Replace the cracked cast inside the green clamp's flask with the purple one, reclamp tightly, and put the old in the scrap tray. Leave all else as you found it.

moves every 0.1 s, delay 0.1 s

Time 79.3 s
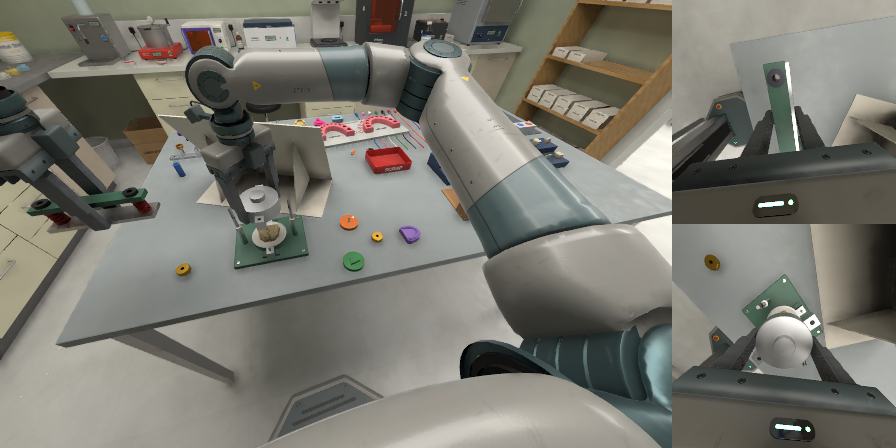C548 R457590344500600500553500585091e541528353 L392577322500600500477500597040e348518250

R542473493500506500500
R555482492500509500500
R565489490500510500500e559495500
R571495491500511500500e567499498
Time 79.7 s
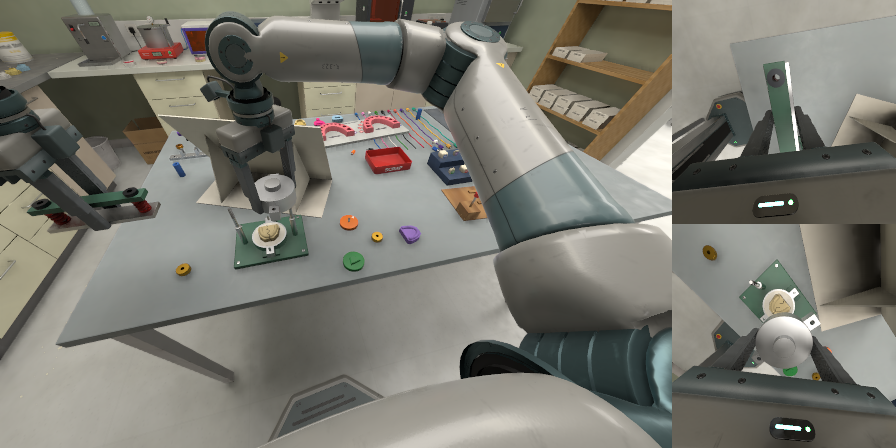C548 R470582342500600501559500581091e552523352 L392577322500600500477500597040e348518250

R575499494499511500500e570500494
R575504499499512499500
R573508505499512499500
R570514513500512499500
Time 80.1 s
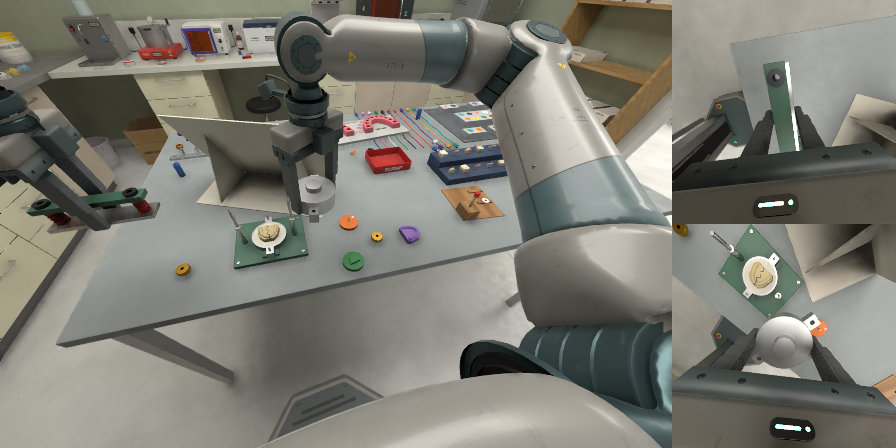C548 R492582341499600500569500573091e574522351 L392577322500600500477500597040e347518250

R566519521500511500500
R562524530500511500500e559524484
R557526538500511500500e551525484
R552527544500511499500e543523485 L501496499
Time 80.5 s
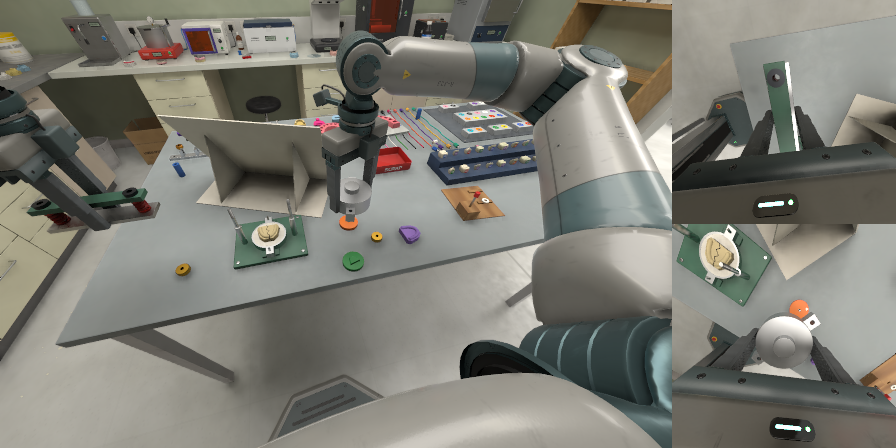C548 R513589348499600500577500564091e595529347 L392577322500600500477500597040e347518250

R548528548500511499500e536521486
R545528552500511500500
R542529553501510500500
R538532550501510500500
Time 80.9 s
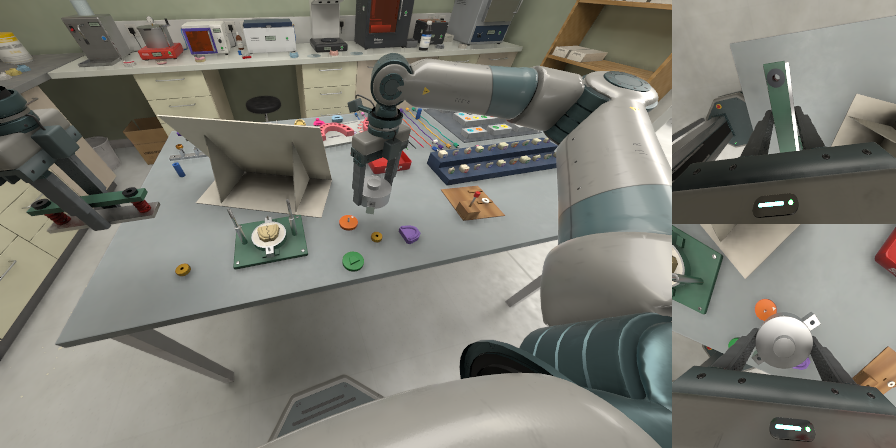C548 R527598364500600499584501554091e609536341 L392576322500600500477500597040e347518250

R534536544501508499500
R527540535501507499500
R519541526501505500500
R511539516501503500500
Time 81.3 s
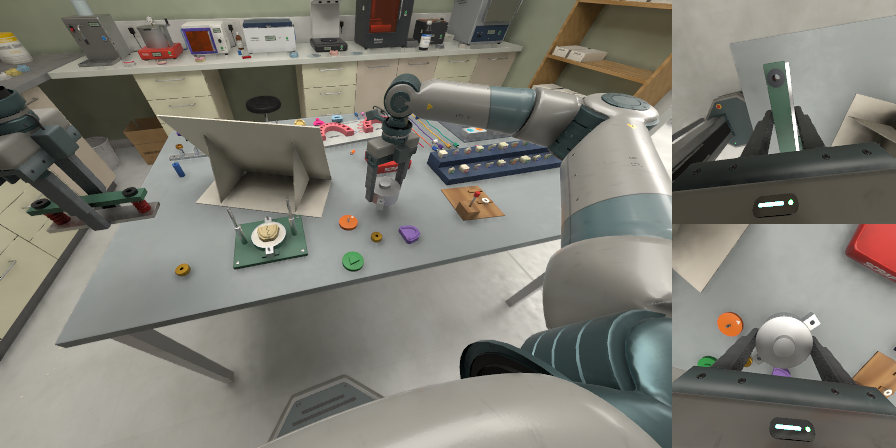C548 R538610377500600499589500546091e614542339 L392576322500600500477500597040e347518250

R506533508
R502523503e497508502
R501514500
R500506499
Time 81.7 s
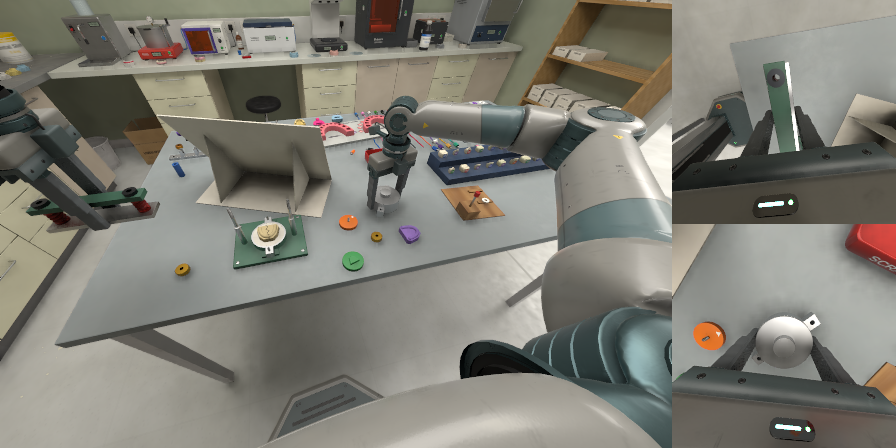C548 R540621381500600500590500544091e614547339 L392576322500600500477500597040e347518250

hold
hold
hold
R500498499500500500516
R500497499
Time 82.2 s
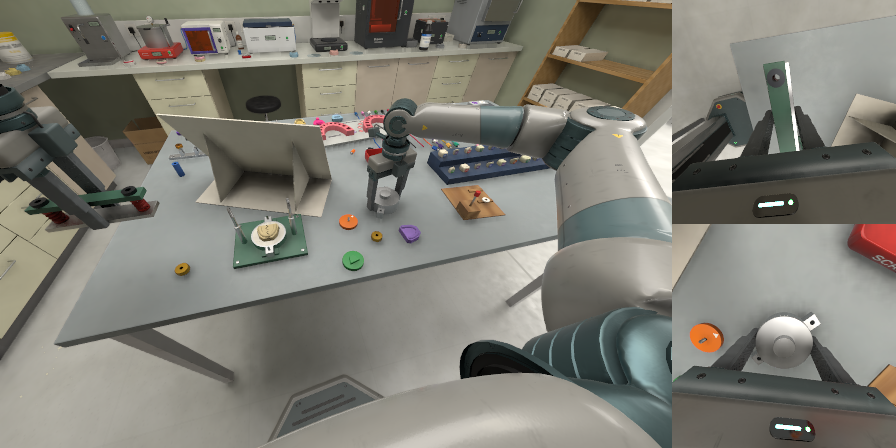C548 R540622381500600500589500545091e614547339 L392576322500600500477500597040e347518250

R500496499
R501495499
R501491499
R501485499
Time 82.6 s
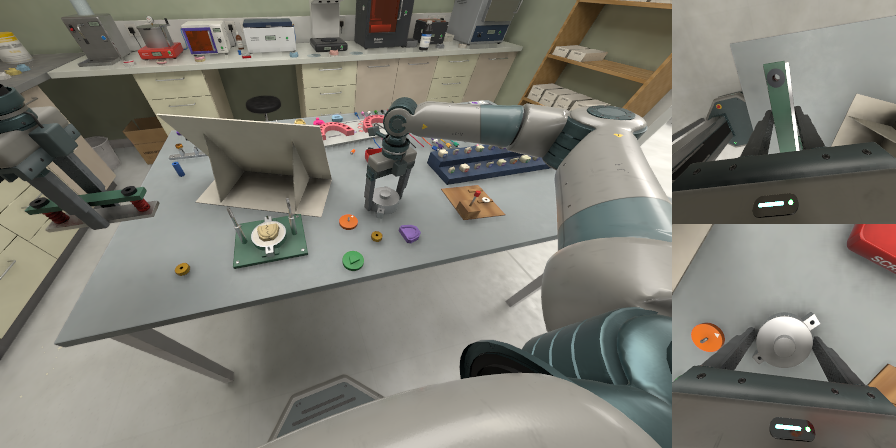C548 R540621381500600500589500545107e614547339 L392576322500600500477500597040e347518250

R500474498500501500500
R499464496500502500500
R494455490500505500500
R489451483500510500500
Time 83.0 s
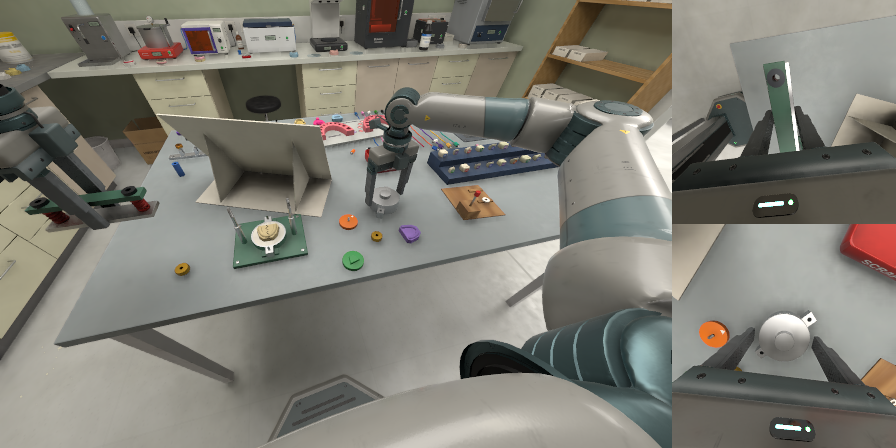C548 R540614381500600500590500544107e614544339 L392576322500600500477500597040e347518250

R481454472500516500500
R475460462500523500500e490478504
R468467452500528500500e484479507
R463473446500532500460e479478509
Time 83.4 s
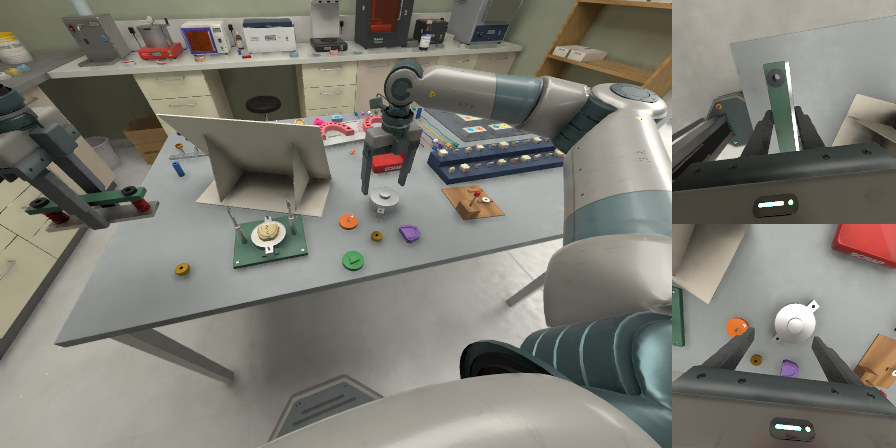C548 R535600374500600500595500530107e613538339 L392576322500600500477500597040e347518250

R459477443499535500500e472480512
R455479443499536500500e466478514
R452479447499537501500e458476515
R448479452499537501500e452473515
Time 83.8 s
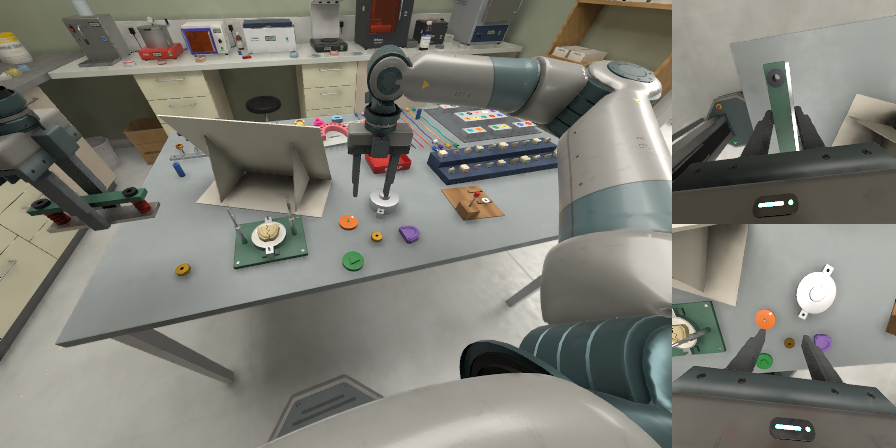C548 R522593357500600501600500494067e605532343 L392576322500600500477500597040e347518250

R443480459499537501500
R438481467499538501500
R434483477500538500500
R431485485500538500500e428475509
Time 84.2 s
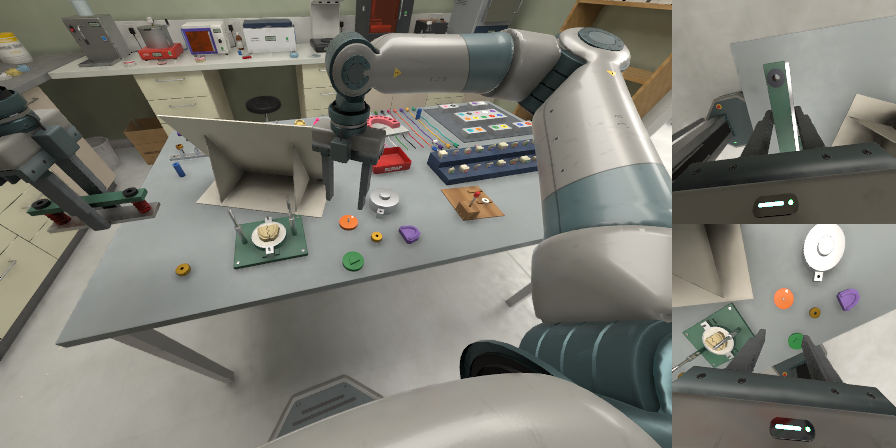C548 R504587344500600500589500455067e589523347 L392576322500600500477500597040e347518250

R429489493500538501500
R428493499500537501500
R429498504500537501500
R432503507500535501500
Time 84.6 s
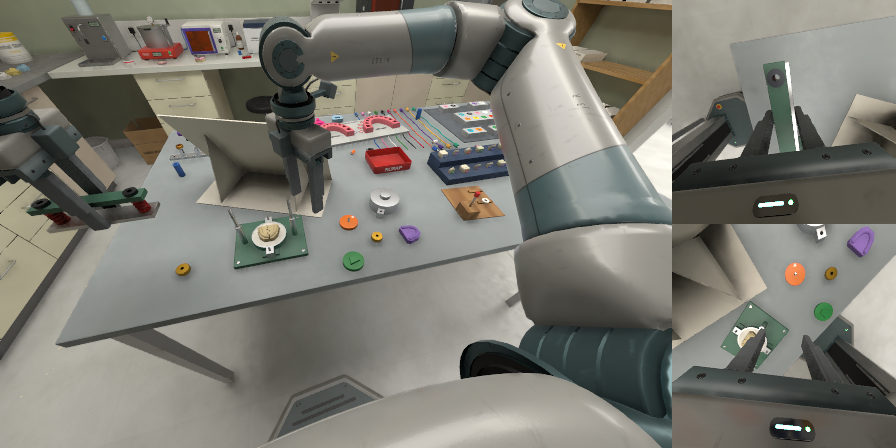C548 R482583341501600500563499423067e566515350 L392576322500600500477500597040e347518250

R441512508501531501500
R452522507501525501500
R467530505501518501500e466514501
R479534503501512501500e477516502
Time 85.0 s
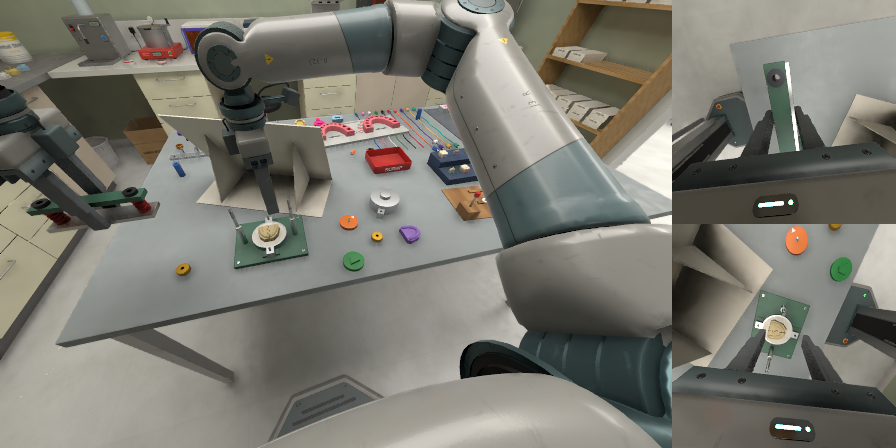C548 R462586344501600500533499406067e547515350 L392576322500600500477500597040e348518250

R490530501
R496524500
R500515499
R501508499500500501500
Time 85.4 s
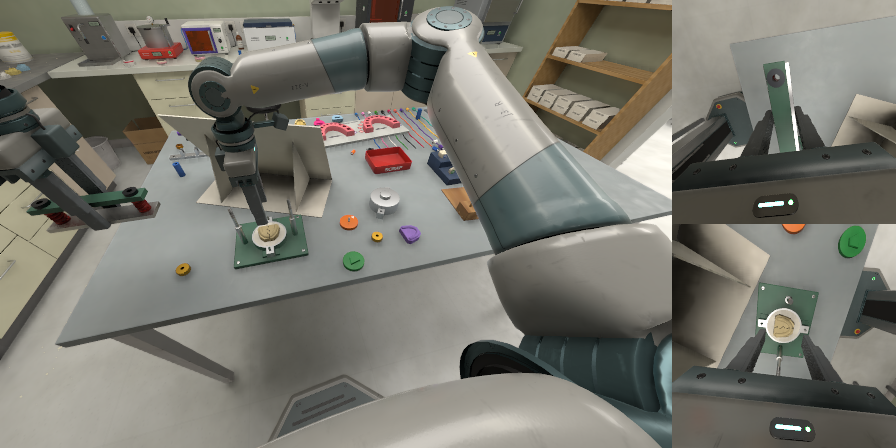C548 R456596345501600500523500403067e541519350 L392576322500600500477500597040e348518250

hold
hold
hold
hold
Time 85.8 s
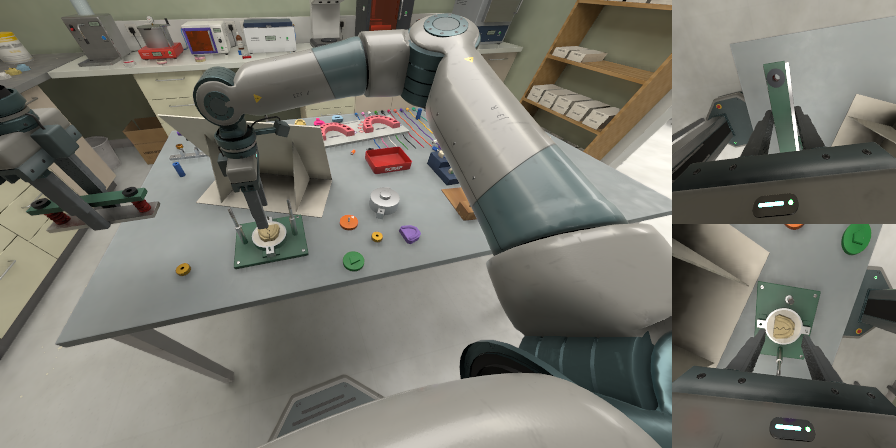C548 R456598345500600500523500403067e541520351 L392576322500600500477500597040e348518250

hold
R502504499
R502511499
R502523499
R501532499
R501537498
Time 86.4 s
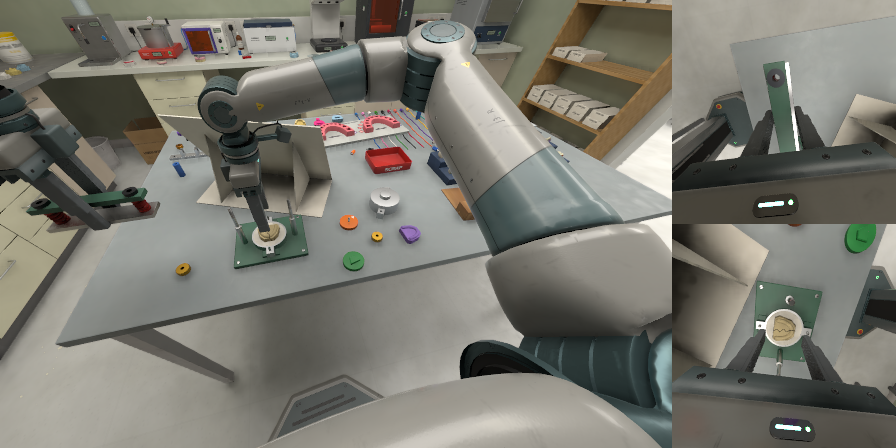C548 R456603345500600500523500403067e541522351 L392576322500600500477500597040e348518250

R501536499
R501528498
R501518499
R501510499
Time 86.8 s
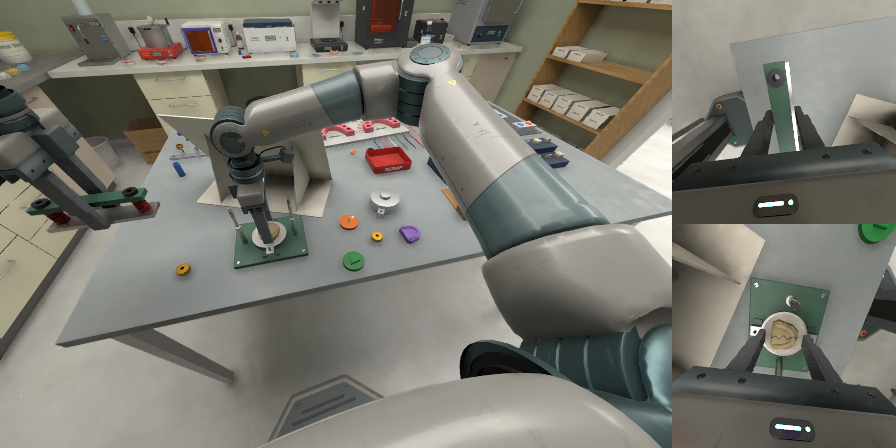C548 R456613344500600500523500403067e540529353 L392576322500600500477500597040e348518250

hold
hold
hold
R502499499500501500470
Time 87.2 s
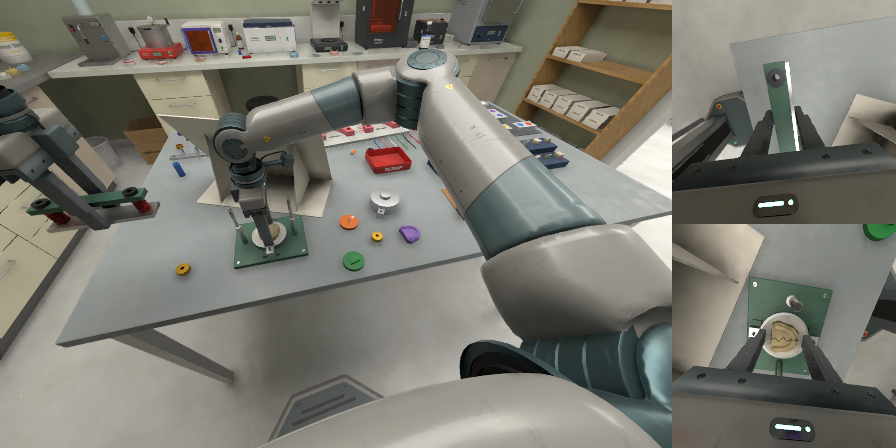C548 R456615345500600500523500403067e539531353 L392576322500600500477500597040e348518250

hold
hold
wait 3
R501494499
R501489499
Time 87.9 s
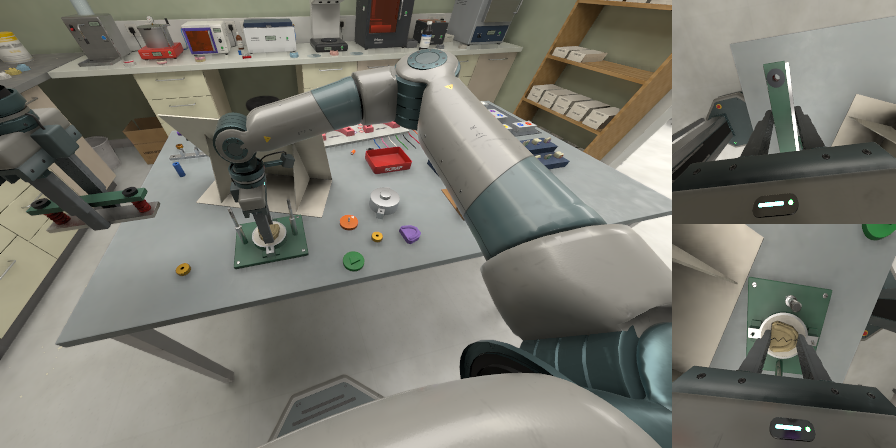C548 R456615344500600500522500402047e539531353 L392576322500600500477500597040e348518250

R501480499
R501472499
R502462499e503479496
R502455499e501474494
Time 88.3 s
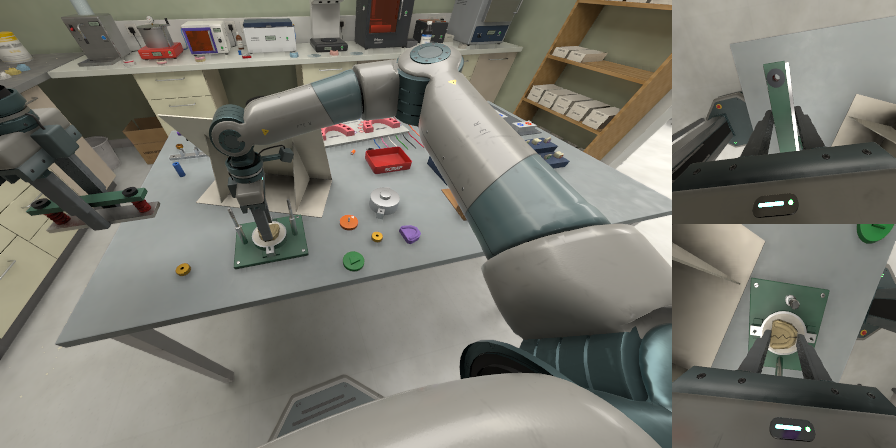C548 R456611344500600500522500402048e540528352 L392576322500600500477500597040e348518250

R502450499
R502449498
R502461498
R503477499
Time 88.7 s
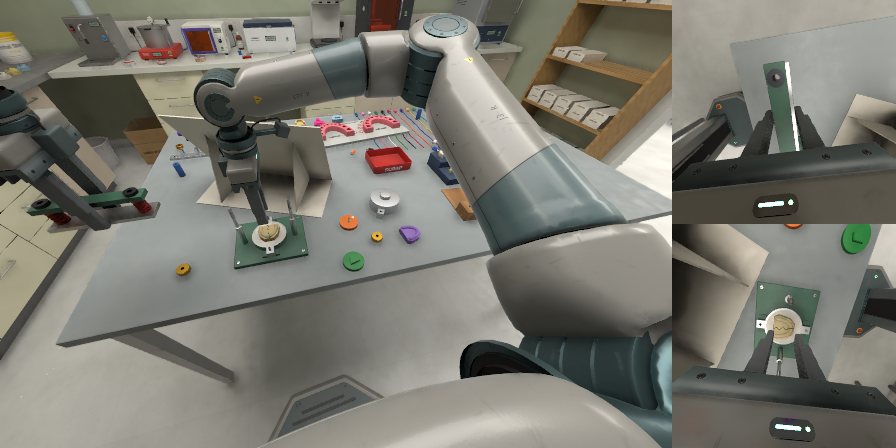C548 R456597344500600500522500402037e541520351 L392577322500600500477500597040e348518250

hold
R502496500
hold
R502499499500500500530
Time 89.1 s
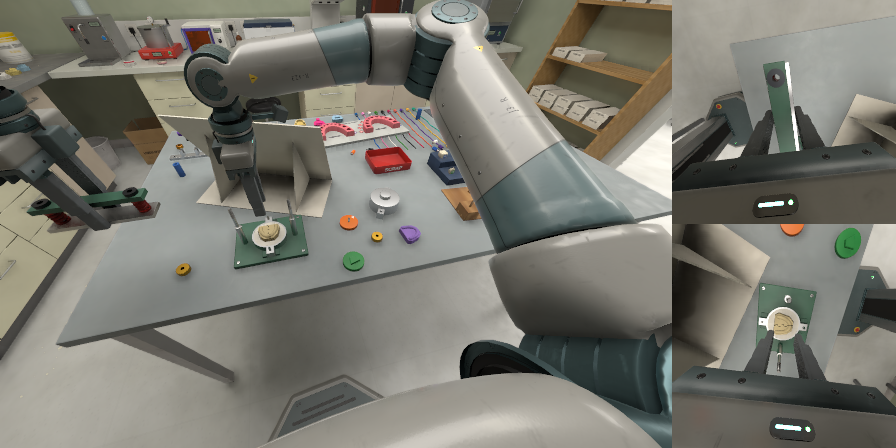C548 R456591344500600500522500402037e541517350 L392577322500600500477500597040e348518250

hold
hold
hold
hold
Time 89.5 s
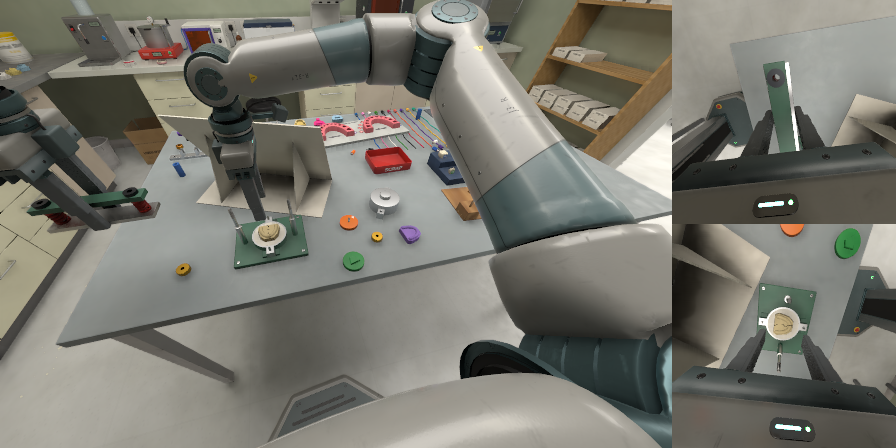C548 R457591344500600500522500402067e541517350 L392577322500600500477500597040e348518250

R501499499
hold
R501502499
R501507499
R502516499
R502527499
R501536500
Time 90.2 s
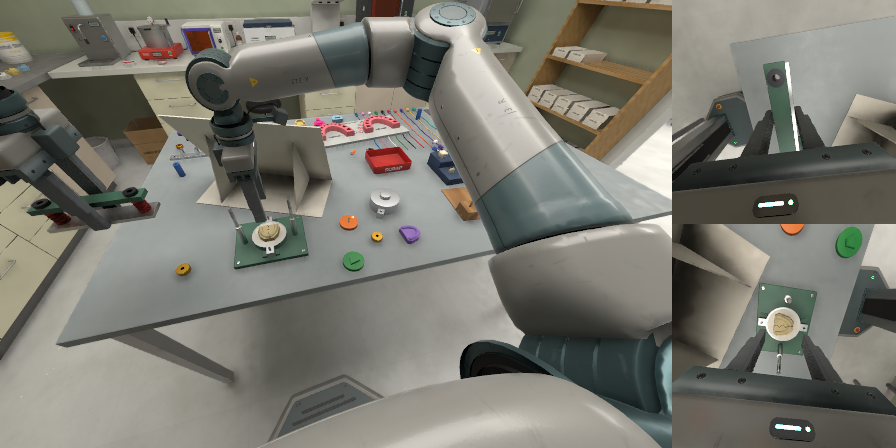C548 R456593344500600500522500402067e541518350 L392577322500600500477500597040e348518250

R501543500
R501543500
R501539499
R502531499
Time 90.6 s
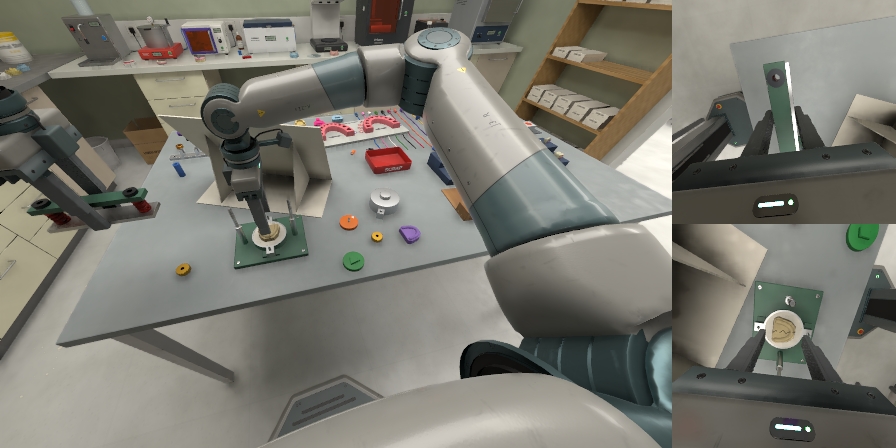C548 R456606345500600500522500402067e540525352 L392577322500600500477500597040e348518250

R502521499
R502512499
hold
hold
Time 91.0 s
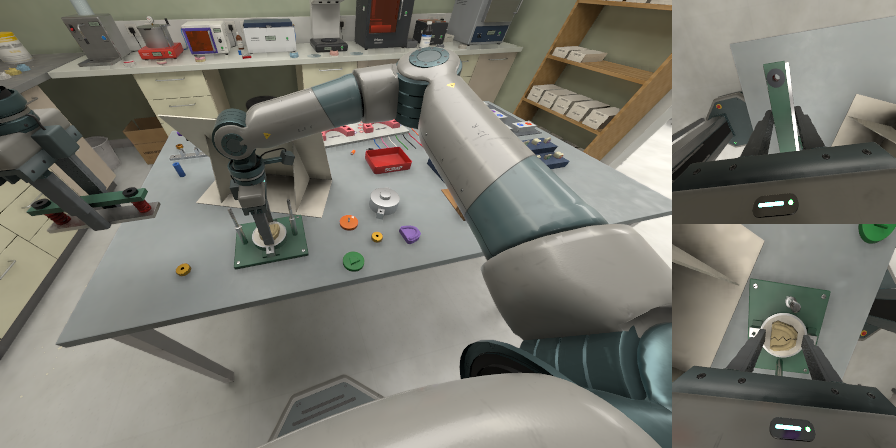C548 R457614345500600500522500402067e540530353 L392577322500600500477500597040e348518250

hold
R501499499500500500470
hold
hold
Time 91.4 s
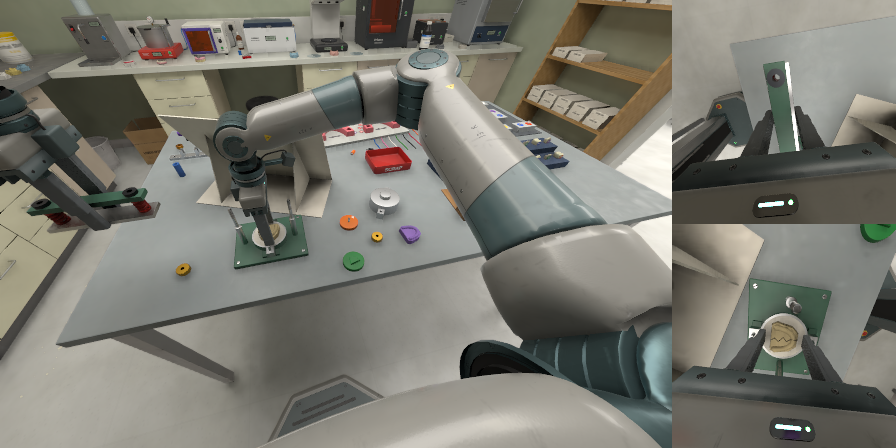C548 R457615345500600500522500402066e540531353 L392577322500600500477500597040e348518250

hold
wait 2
R501495499
R501490499
R501480499
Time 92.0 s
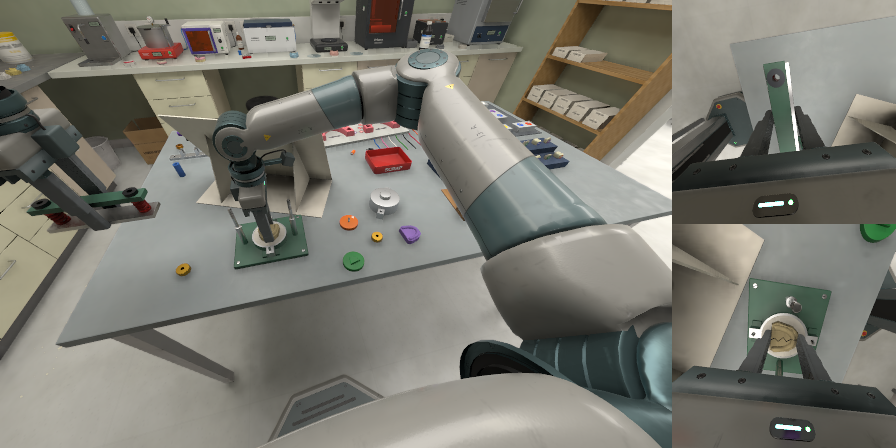C548 R456614345500600500522500402047e540531353 L392577322500600500477500597040e348518250

R502472499
R502462499e502477495
R502455499
R501450499
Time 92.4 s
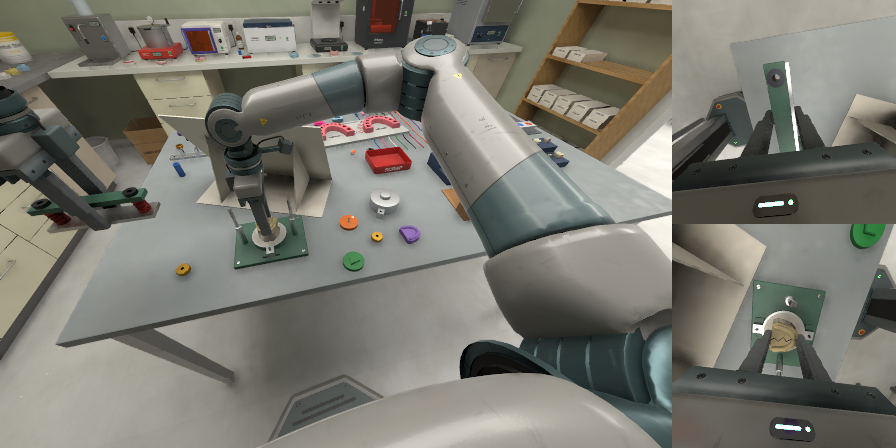C548 R456606345500600500522500402047e540526352 L392577322500600500477500597040e348518250

R502448499
R507451498
R515455497
R526464495
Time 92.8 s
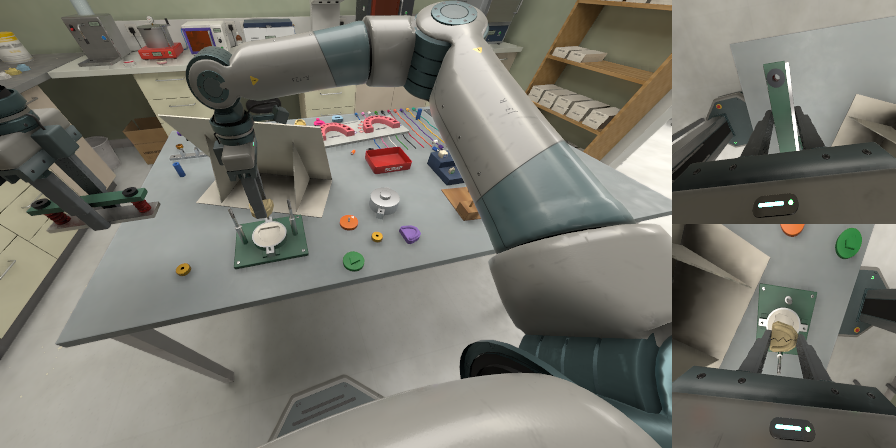C548 R457590345500600500522500402047e542517350 L392576322500600500477500597040e348518250

R538472494
R551482492
R562489490
R569496491e565498498
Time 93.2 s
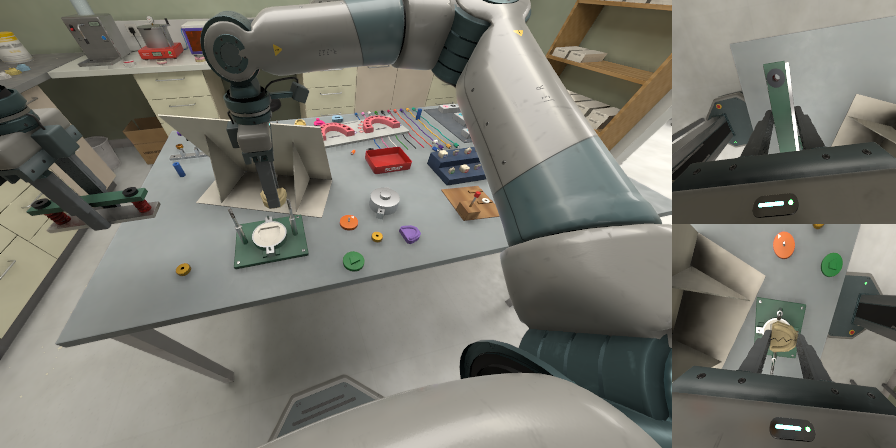C548 R469582343500600500522500402047e552512349 L392576322500600500477500597040e348518250

R572500492
R573504497
R572508502
R571512511
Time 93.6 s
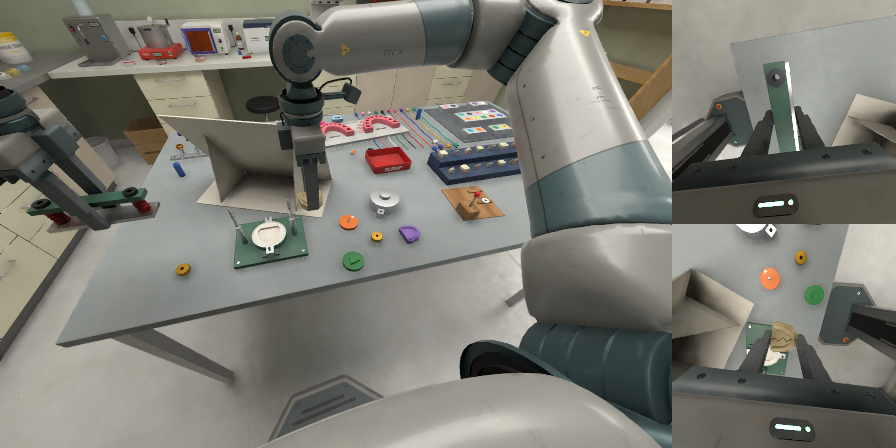C548 R491582341500600500522500402047e573512348 L392576322500600500477500597040e347518250

R568515519e566522488
R566516526e563522485
R563517532e557523484
R561517537e552524483
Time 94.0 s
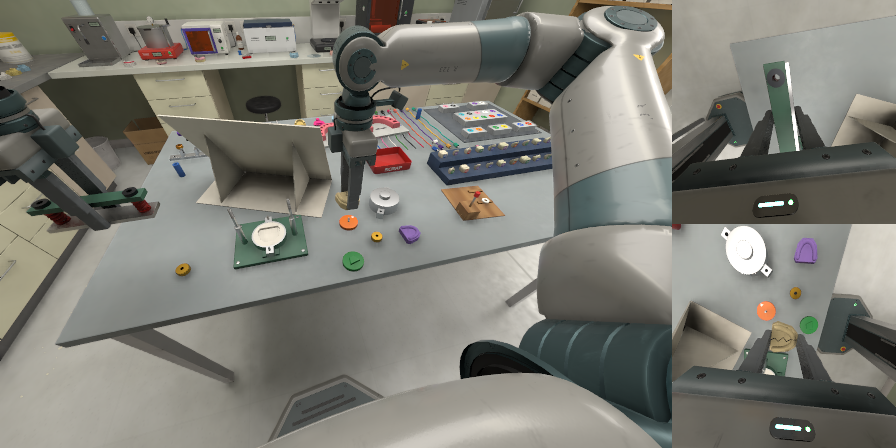C548 R512587347500600500522500402047e594518344 L392576322500600500477500597040e347518250

R559518540e547524483
R558518542e542524483
R557518543e538522483
R557517543e534520483
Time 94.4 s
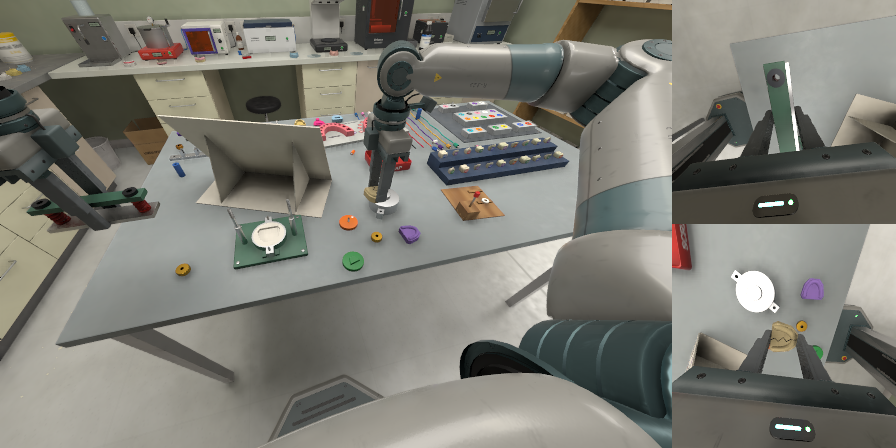C548 R530593360500600499522499402047e611526338 L392576322500600500477500597040e347518250

R557517543e529518484
R557518543e527517484
R557518544e521516487
R556518543e517514489
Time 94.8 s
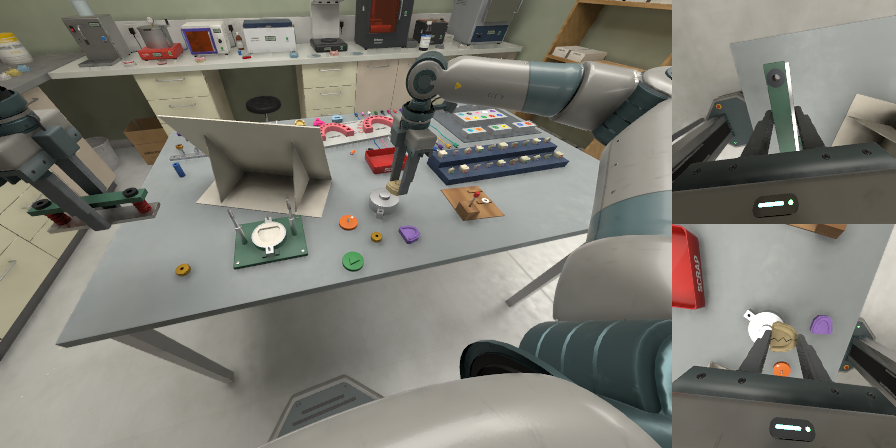C548 R548599374500600499522499402047e621532333 L392577322500600500477500597040e347518250

R555519542
R551523538
R544528534
R535534526
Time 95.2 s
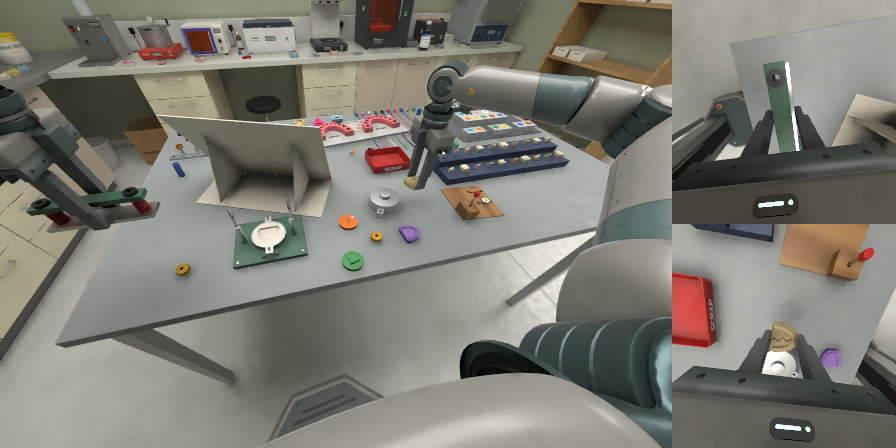C548 R565606387500600499522499402047e626536329 L392576322500600500477500597040e347518250

R524536519
R515535510
R507531505
R503522501
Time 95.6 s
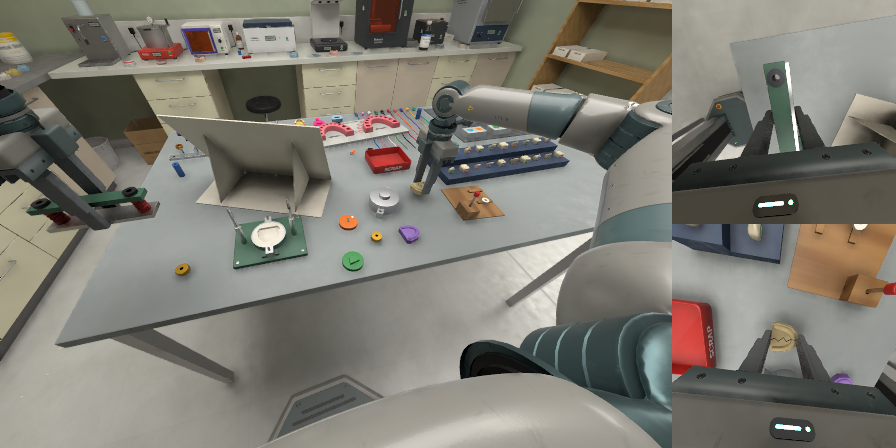C548 R572617393500600499522499402047e627541329 L392576322500600500477500597040e347518250

R501514499
R500506499
hold
hold
